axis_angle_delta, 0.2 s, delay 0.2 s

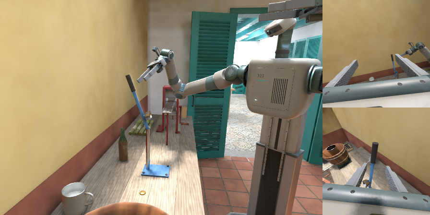R 565 -532 544, 81 14 -57, -1 -97 -25, 64. L 453 82 812, 60 -80 -8, -80 -60 1, 128. Camera 1174 420 640, -60 -76 -23, -79 62 2

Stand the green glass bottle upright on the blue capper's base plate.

right position: 2.4 -4.3 -11.4; rotation: -0.15 0.67 -0.73 16.5
left position: 0.0 0.0 0.0; rotation: -0.66 -0.71 -0.25 0.1
